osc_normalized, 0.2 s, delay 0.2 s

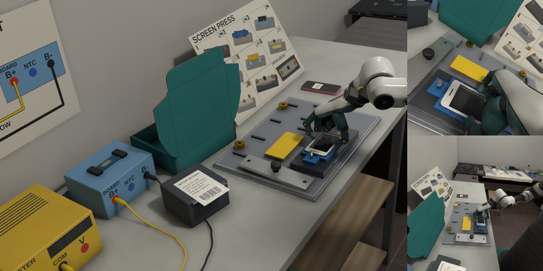R 379 -330 46, 8 19 -98, 94 -34 1, 32, tips 16 15 110, 15 79 111, 7 44 68, -10 41 60, -21 41 54. Base. Camera 280 760 771, 31 -79 -53, -95 -29 -12

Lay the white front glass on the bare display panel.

[0.001, -0.001, -0.004, 0.000, 0.000, 0.000, 0.38, 0.000, 0.000, 0.000, 0.000, 0.000, 0.000, 0.000, 0.000, 0.000, 0.000, 0.000, 0.000, 0.000, 0.000, 0.000, 0.000, 0.000, 0.000]
